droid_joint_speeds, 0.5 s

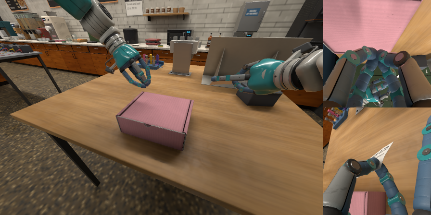R joints 92 55 -124 124 -9 -63 -46, 520 -202 1022, 88 21 -42, -43 -1 -90, 0, tips 0 -5 123, 80 0 120, 0 4 123, -75 0 122. L joints 105 35 -134 77 7 42 30, 514 96 1003, -10 -59 -80, 80 43 -41, 0, tips 0 6 123, 9 0 124, 0 -6 123, -9 0 123. Torso joints 542. Base. Head 5 36. Camera 164 8 1152, 81 7 -58, 9 -100 0

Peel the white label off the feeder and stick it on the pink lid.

[-0.13, -0.83, 0.31, -0.11, 0.43, -1.00, -0.09, 1.00, 0.000, 0.000, 0.000, 0.000, 0.000, 0.000, 0.000, 0.000, 0.000, 0.000, 0.000, 0.000, -0.01, 0.00, 0.00, 0.00, 0.00, 0.00, 0.00, 1.00, 0.000, 0.000, 0.000, 0.000, 0.000, 0.000, 0.000, 0.000, 0.000, 0.000, 0.000, 0.000, 0.003, 0.000, 0.000, 0.000, 0.00, 0.00]
